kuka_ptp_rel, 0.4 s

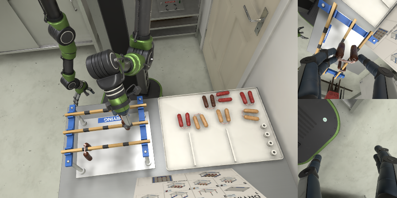R joints 38 -4 28 -1 -54 -1, 146 -272 482, 14 -10 -99, 81 -57 17, 126, tips 0 -75 146, 12 74 147, -12 74 147. L joints -10 16 125 -29 -109 -144, 526 187 1088, 4 -6 -100, 75 67 -1, 51, tips 0 35 145, 12 -35 146, -12 -33 147. Torso joints 677. Base. Camera 845 383 1820, -48 -13 -87, -16 98 -6

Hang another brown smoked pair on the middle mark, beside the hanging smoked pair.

L: PTP_REL {A1 -2.33, A2 4.77, A3 -12.02, A4 5.97, A5 8.93, A6 -1.94}
L: GRIP(48.2)
